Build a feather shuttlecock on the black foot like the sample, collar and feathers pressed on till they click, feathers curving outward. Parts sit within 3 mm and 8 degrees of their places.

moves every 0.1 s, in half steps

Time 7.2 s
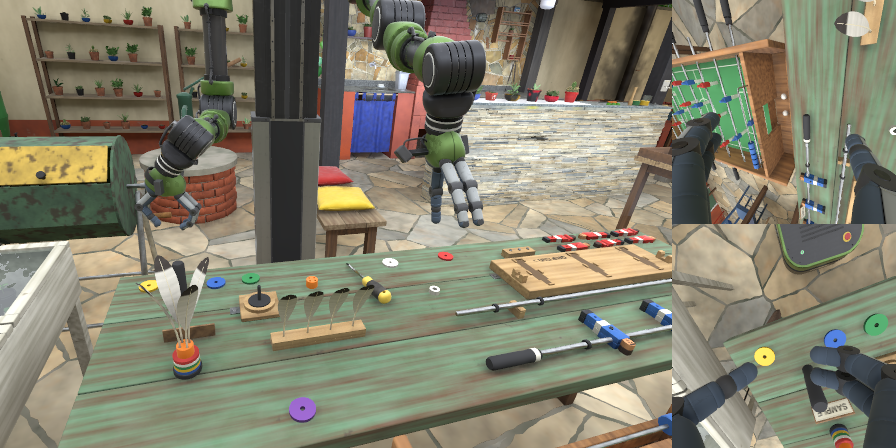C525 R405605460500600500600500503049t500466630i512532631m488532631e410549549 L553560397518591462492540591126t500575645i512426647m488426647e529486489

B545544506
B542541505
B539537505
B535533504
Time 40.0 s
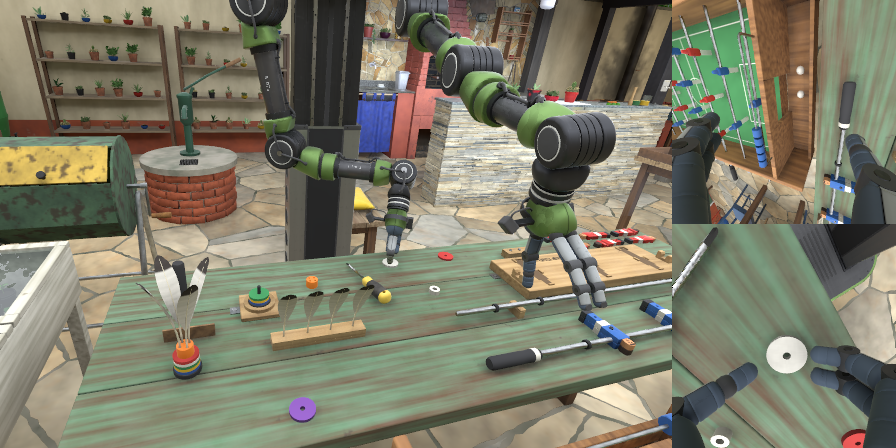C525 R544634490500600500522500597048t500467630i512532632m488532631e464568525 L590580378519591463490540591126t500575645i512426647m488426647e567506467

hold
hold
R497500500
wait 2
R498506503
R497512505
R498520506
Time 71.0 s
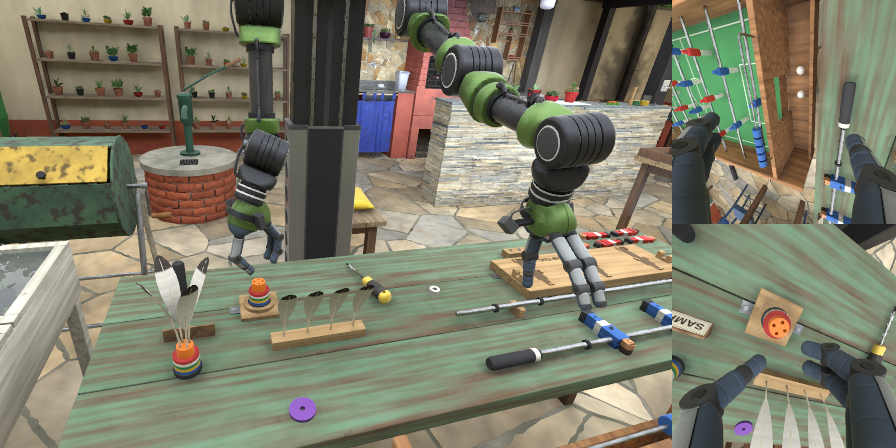C525 R463603426516597516564477574036t500473645i512526646m488526646e449568513 L590580378519591463490540591126t500575645i512426647m488426647e567506467

R534406434522442469500
R542420422522442469500
R548430411522442469500
R551444404521446471500
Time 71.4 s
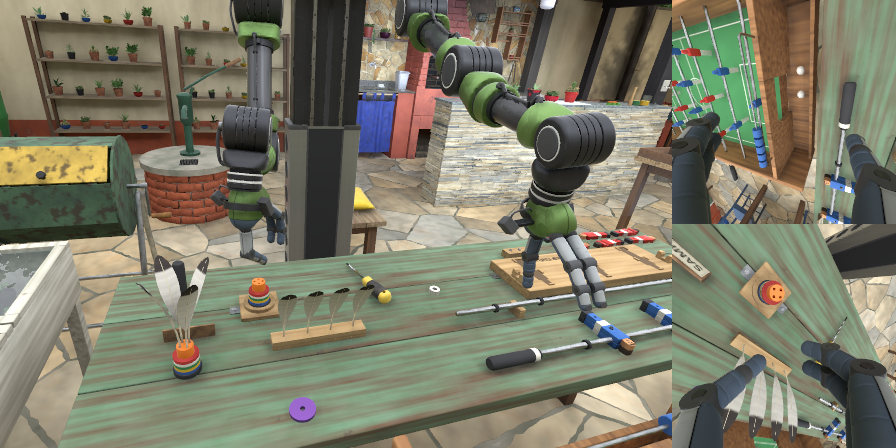C525 R469590416524591533534460585036t500473645i512526646m488526646e451561490 L589580378519591463490540591126t500575645i512426647m488426647e567506467

R550456401518452474500
R548480397514464480500
R544502396508478486500
R534530409503488492500
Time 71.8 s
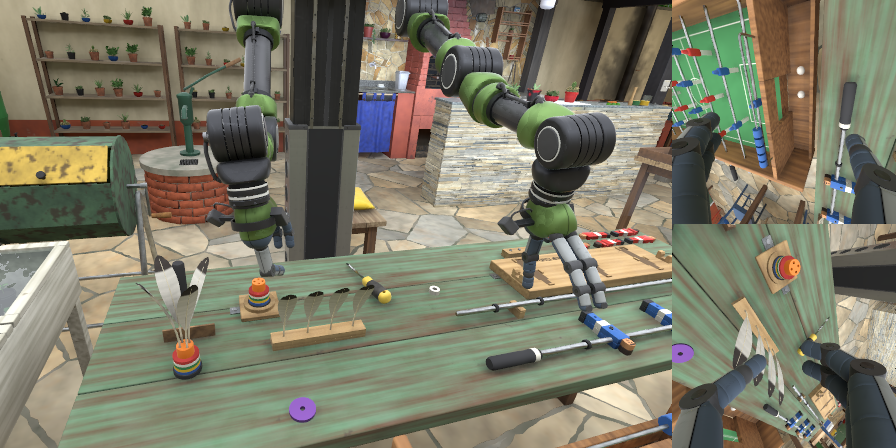C525 R478584396525582551502447585036t500473645i512526646m488526646e454546467 L590580378519591463490540591126t500575645i512426647m488426647e567506468

R526550432
R513568468
R503578502
R496582527
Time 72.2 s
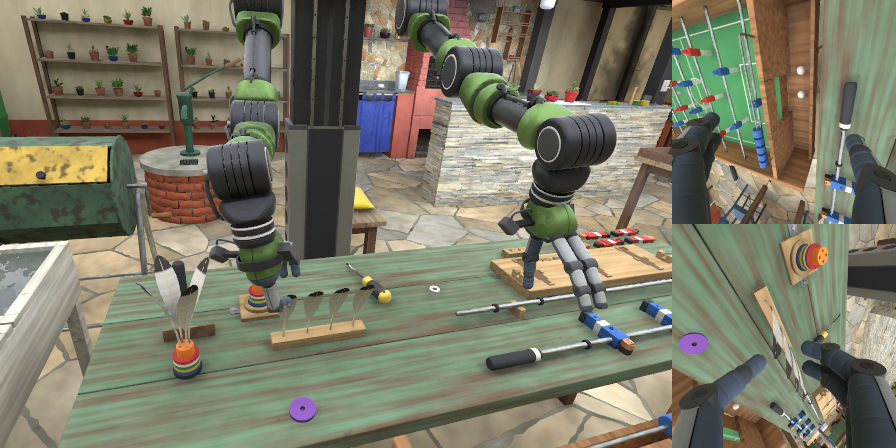C525 R481594388525582552499446584036t500473645i512526646m488526646e455539460 L590580378519591463490540591126t500575645i512426647m488426647e567506468

R494576537497502500500
R494566537
R494556533
R494542525
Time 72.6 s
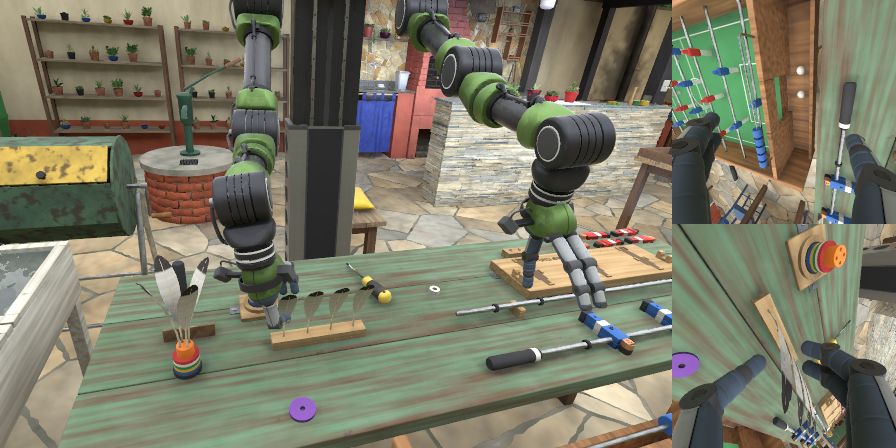C525 R480606393525582551500447585036t500473645i512526646m488526646e454545466 L589580378519591463490540591126t500575645i512426647m488426647e567506468

R496528517
R498514510
hold
hold
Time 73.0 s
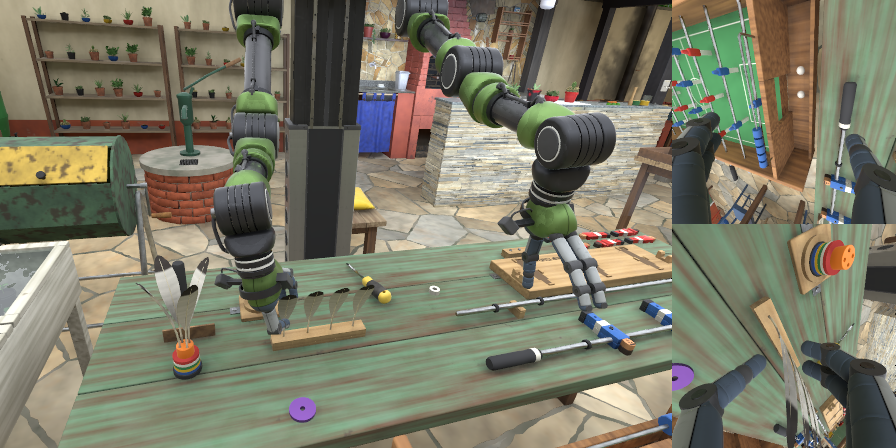C525 R480610395525582551500447585036t500473645i512526646m488526646e454546468 L590580378519591463490540591126t500575645i512426647m488426647e567506468

hold
hold
hold
R499498504
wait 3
Rt500504500i500497500m500497500
Ri500496500m500496500
Rt500504500
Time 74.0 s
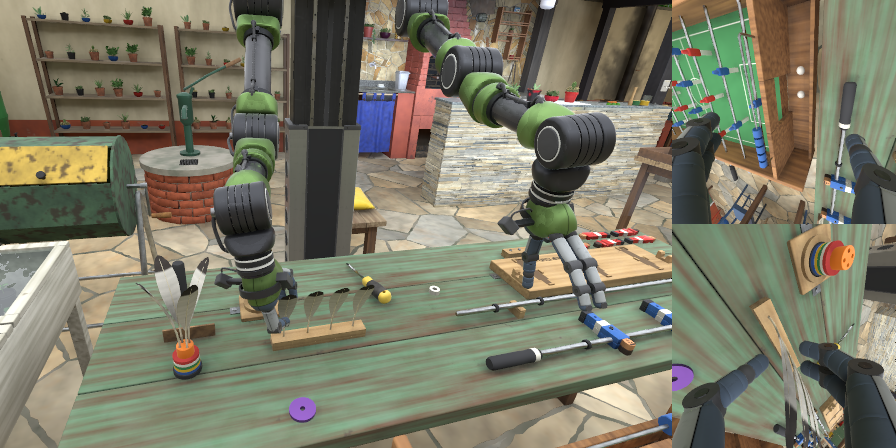C525 R480610395525582551500447585030t500476645i512523646m488523646e454547468 L590580378519591463490540591126t500575645i512426647m488426647e567506468

Rt500504500i500496500m500496500
Rt500504500i500496500m500496500
Rt500504500i500496500
Rt500504500i500496500m500496500
Rt500504500i500496500m500496500
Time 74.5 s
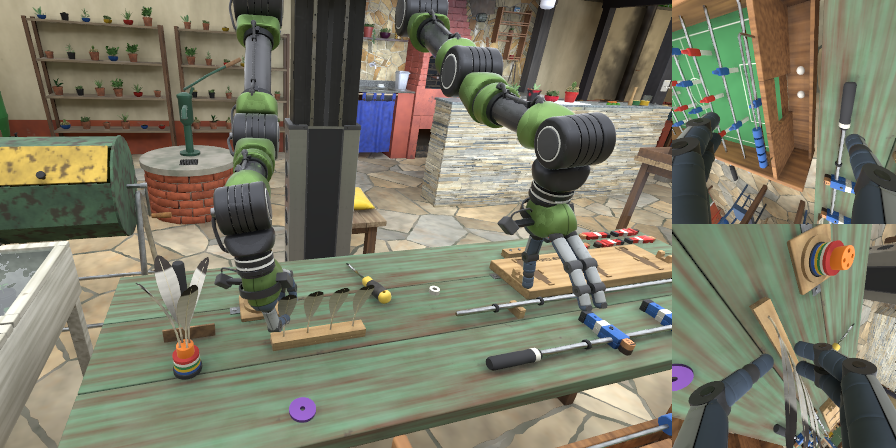C525 R480610395525582551500447585022t500480645i512519646m488520646e454547468 L590580378519591463490540591126t500575645i512426647m488426647e567506468

Rt500504500i500496500
Rt500504500i500496500m500496500
Rt500504500i500496500m500496500
Rt500504500i500496500
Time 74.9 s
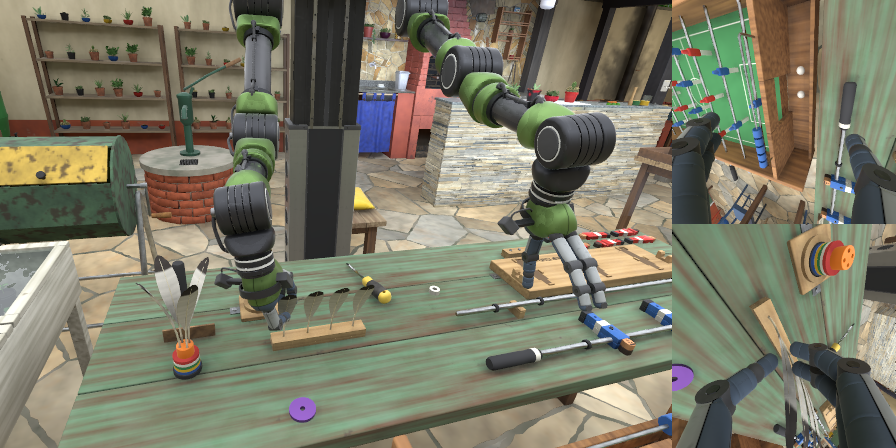C525 R480610395525582551500447585012t500486645i512514646m488515646e454547468 L590580378519591463490540591126t500575645i512426647m488426647e567506468

Rt500504500i500496500m500496500
Rt500504500i500496500m500496500
Rt500504500i500496500
Rt500504500i500496500m500496500
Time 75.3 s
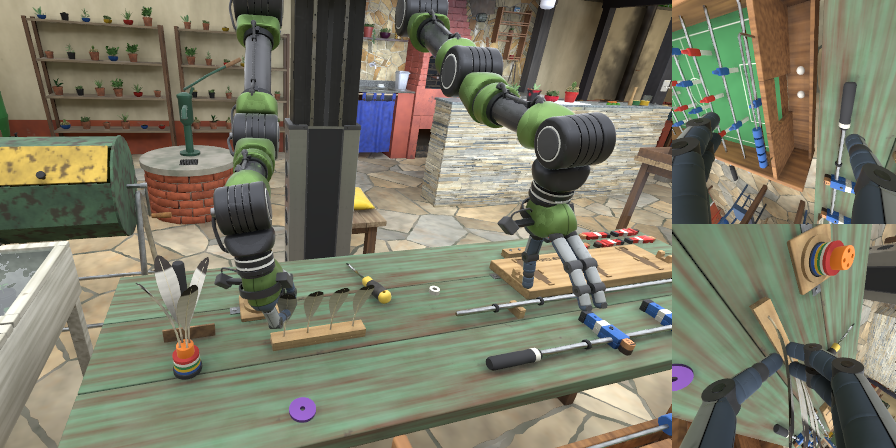C525 R480610395525582551500447585003t500490645i512510646m488511646e454547468 L590580378519591463490540591126t500575645i512426647m488426647e567506468

Rt500504500i500496500m500496500
Rt500499500i500496500m500501500
Rt500504498i500497499m500498499
Rt500509495i500494497m500494497
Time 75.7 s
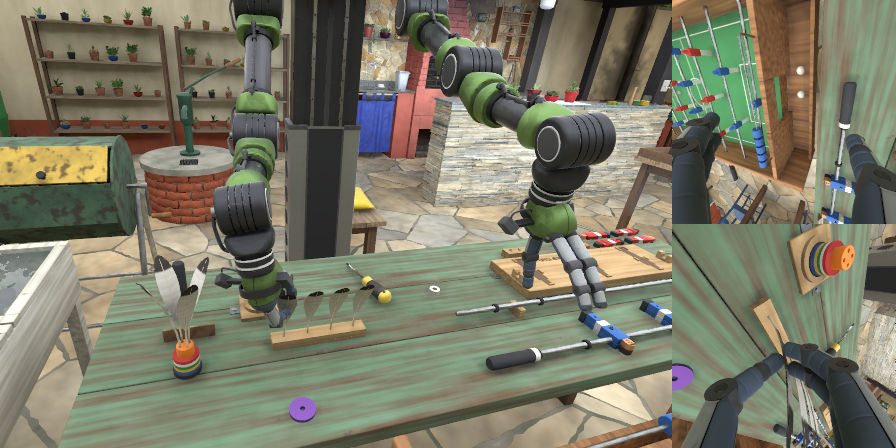C525 R480610395525582551500447585000t500491645i512507647m488510646e454547468 L590580378519591463490540591126t500575645i512426647m488426647e567506468

R500496503t500513494i500493496m500490496
R500490503i500492496
R500482503
R495468507498504499500
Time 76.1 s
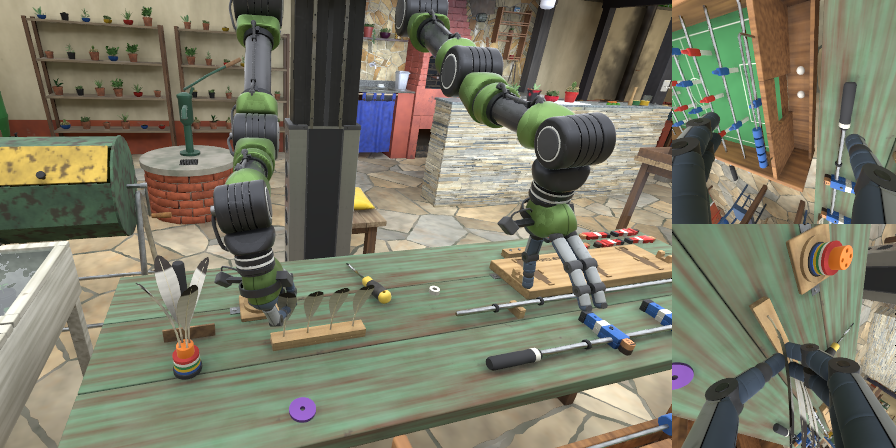C525 R480609395525582551500447585000t500494644i512507646m488509646e454547468 L590580378519591463490540591126t500575645i512426647m488426647e567506468

R488452511497510498500t500510495
R469432523493522495500i500491496
R453418535489536492500
R437416548487548491500
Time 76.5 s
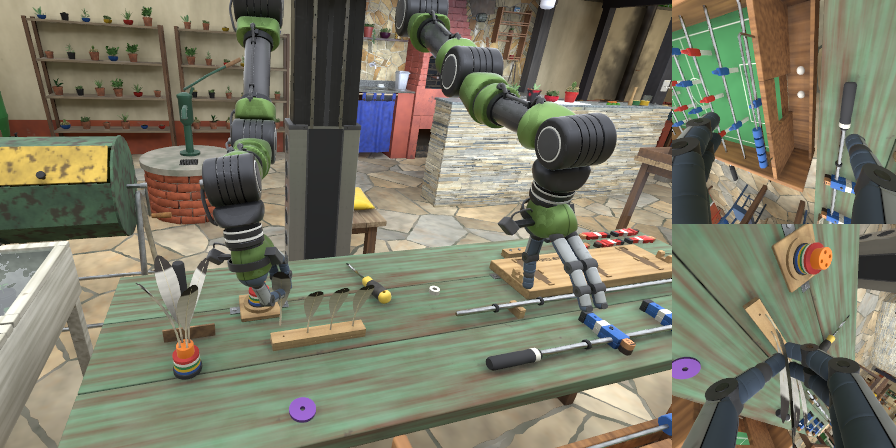C525 R476599398532583545509450586000t500494644i512507646m488509646e451552474 L590580378519591463490540591126t500575645i512426647m488426647e567506468

R430424558489558492500
R428446564492564494500
R431468567495568497500
R434488566498570499500
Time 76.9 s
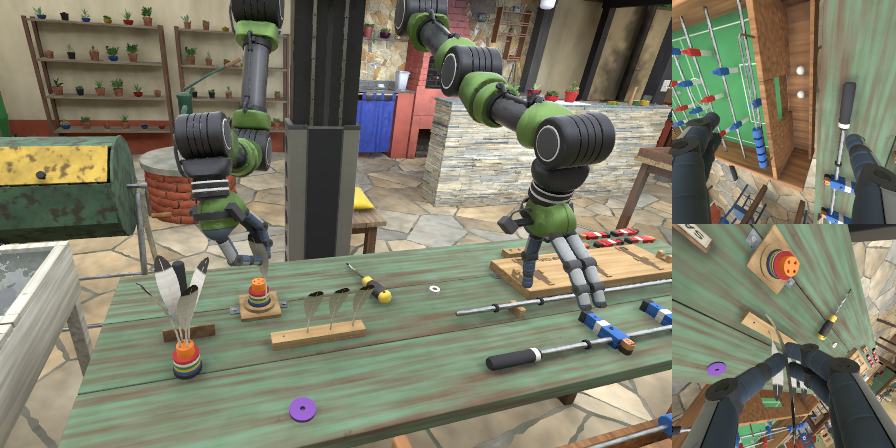C525 R464588407548584524538455581000t500494644i512507646m488509646e445561490 L589580378519591463490540591126t500575645i512426647m488426647e567506468

R436496567501572498500
R437500568501574498500
R439502569500574500500
R440502568500572500500
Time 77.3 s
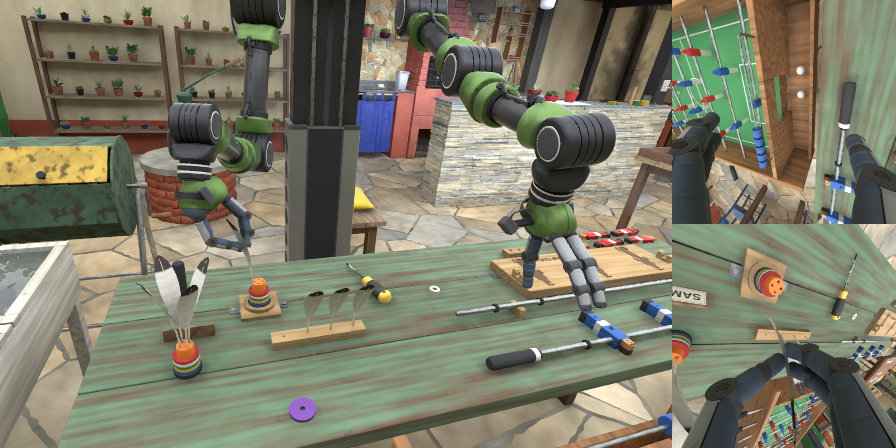C525 R453588418555584501568455557000t500494644i512507646m488509646e443567507 L589580378519591463490540591126t500575645i512426647m488426647e567506467

R444502566500570500500
R459504559500562500500
R480504552502550501500 L500498507
R510506541502532501500
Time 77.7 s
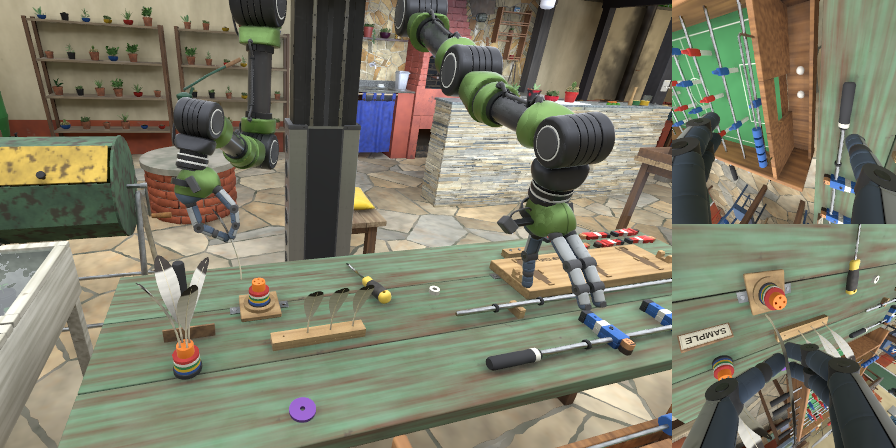C525 R445589427551584480585455528000t500494644i512507646m488509646e445569522 L589580378519591463490540591126t500575645i512426647m488426647e567506467

R533506530502518501500
R539506518500508500500
R534506511
R520502507
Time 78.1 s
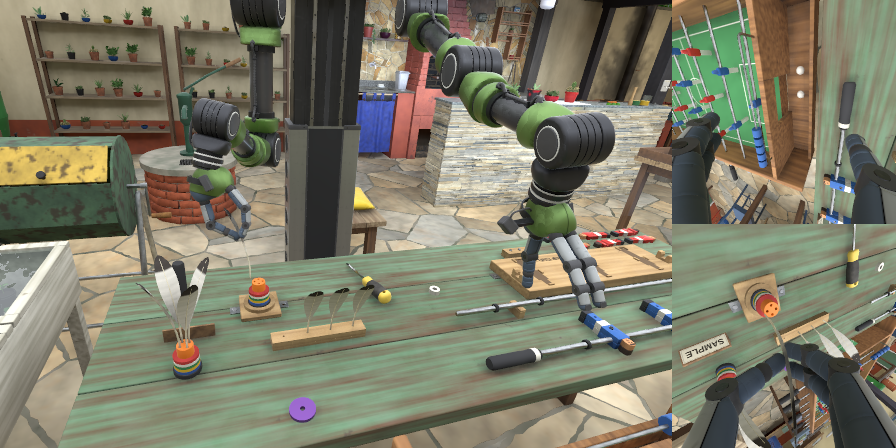C525 R450590431549584476587455520000t500494644i512507646m488509646e446569527 L590580378519591463490540591126t500575645i512426647m488426647e567506468

hold
hold
hold
R502500504
R504502505500506500500
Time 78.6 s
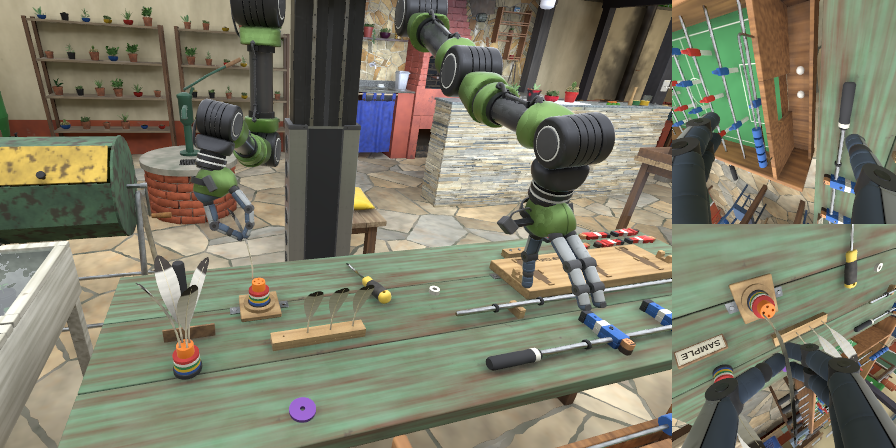C525 R452590431549584476587455520000t500494644i512507646m488509646e446569528 L589580378519591463490540591126t500575645i512426647m488426647e567506468

R507504505500512500500
R507506505500514500500
R505508503500512500500
R502510504500508500500
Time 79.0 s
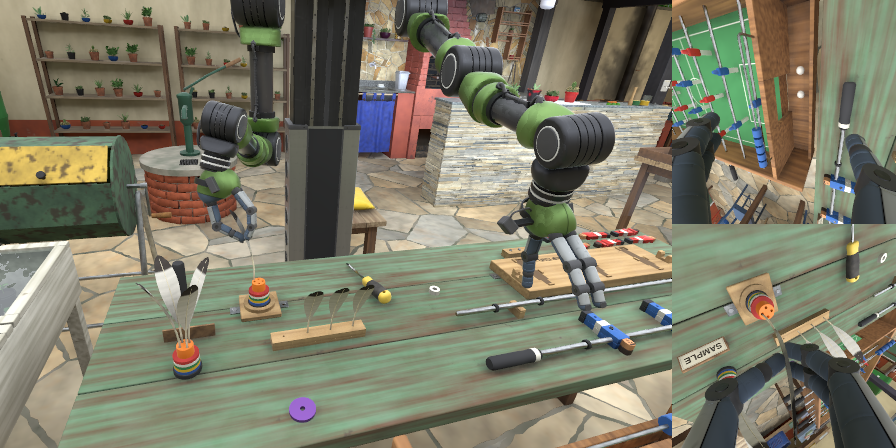C525 R453592432547584473588455514000t500494644i512507646m488509646e446569530 L589580378519591463490540591126t500575645i512426647m488426647e567506468

R500512503
R500512503
R500512503
R500512503t500509496m500491496
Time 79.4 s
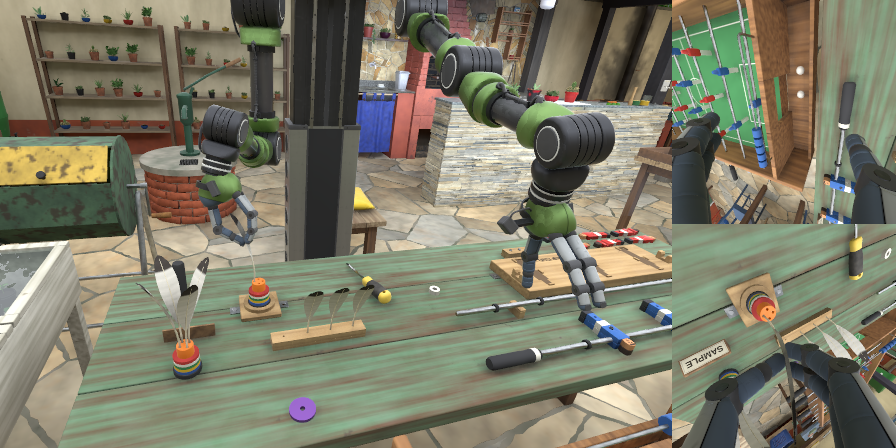C525 R453594432547584472588455513000t500494644i512507646m488509646e446569531 L589580378519591463490540591126t500575645i512426647m488426647e567506468

R500512503
R500512503
R499512502
R500512503
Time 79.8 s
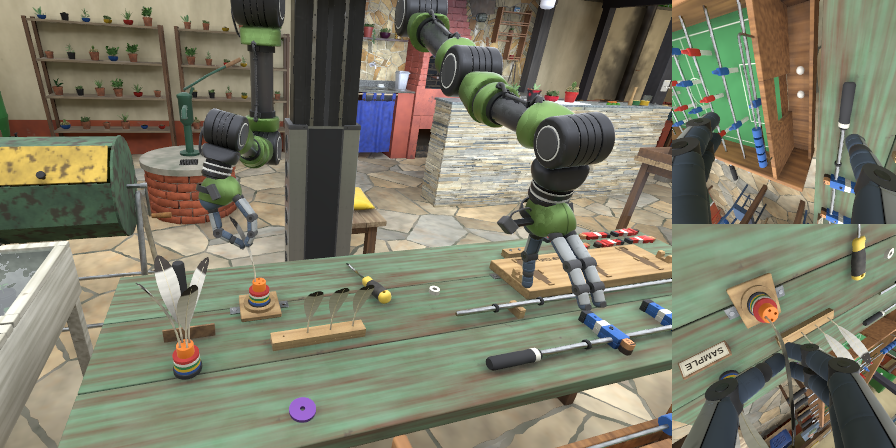C525 R453595432547584472588455513000t500494644i512507646m488508646e446569531 L589580378519591463490540591126t500575645i512426647m488426647e567506468

R500514503
R502498501
hold
R502498501
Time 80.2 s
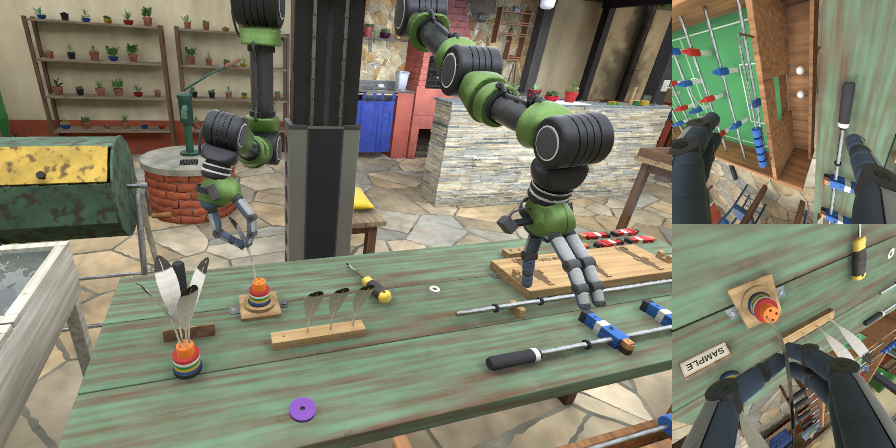C525 R452596432547584472588455513000t500494644i512507646m488509646e446569531 L589580379519591463490540591126t500575645i512426647m488426647e567506467

hold
hold
hold
R501500506500508500500i500490495
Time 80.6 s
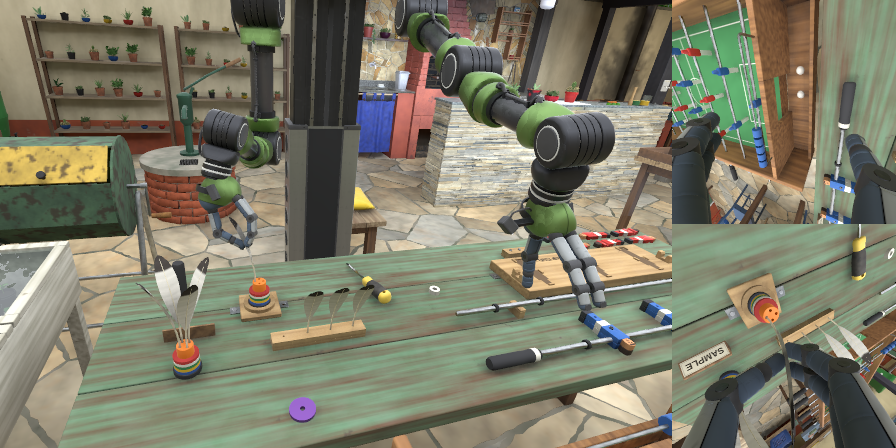C525 R452596432547584472588455513000t500493644i512507646m488509646e446569531 L589580378519591463490540591126t500575645i512426647m488426647e567506468

R501498508500518500500
R502498514500534500500
R503498517500544500500
R503498517500544500500
